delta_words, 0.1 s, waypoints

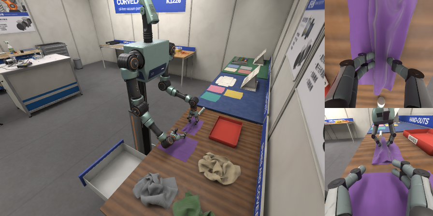R 143 862 936, 52 31 80, 84 0 -54, 59, tips 0 -39 146, 12 37 147, -12 38 147. L 282 885 1090, 6 100 -4, -83 7 55, 26, tips 0 27 146, 12 -17 147, -12 -14 148. Base. Camera 1716, -1 55 84, 100 2 0

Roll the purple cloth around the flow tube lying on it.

R right 0 close 1t500500500i500500500m500500500 L left 3 up 16 tipaway 0 close 7t500499500i500501500m500512499 B500500500
